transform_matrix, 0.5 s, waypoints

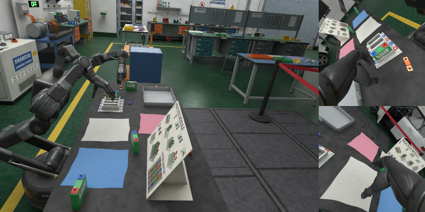R 447 -233 1005, 0 0 -100, 100 0 0, 96, tips 15 -12 123, 21 106 124, 4 106 125, -13 107 122, -28 104 102. L 493 229 944, 0 7 -100, -1 100 7, 47, tips 15 -16 124, 24 -78 125, 6 -78 125, -10 -40 66, -22 -39 60. Base. Camera 675 -1367 1513, 9 90 -44, 100 -6 8
right matrix: 0.000 1.000 -0.003 0.447 1.000 0.000 0.000 -0.233 0.000 -0.003 -1.000 1.005; gripper: 0.096; thumb: 0.015 -0.012 0.123; index: 0.021 0.106 0.124; middle: 0.004 0.106 0.125; ring: -0.013 0.107 0.122; little: -0.028 0.104 0.102
left matrix: -1.000 -0.010 -0.005 0.493 -0.010 0.997 0.072 0.229 0.004 0.072 -0.997 0.944; gripper: 0.047; thumb: 0.015 -0.016 0.124; index: 0.024 -0.078 0.125; middle: 0.006 -0.078 0.125; ring: -0.010 -0.040 0.066; little: -0.022 -0.039 0.060
base: 0.000 0.000 0.000

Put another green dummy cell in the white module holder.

right matrix: 0.000 1.000 -0.002 0.447 1.000 0.000 0.000 -0.233 0.000 -0.002 -1.000 1.005
left matrix: -0.996 0.087 0.015 0.573 0.088 0.975 0.203 0.382 0.003 0.204 -0.979 0.932; gripper: 0.048; thumb: 0.015 -0.015 0.124; index: 0.024 -0.079 0.125; middle: 0.006 -0.079 0.125; little: -0.021 -0.039 0.060
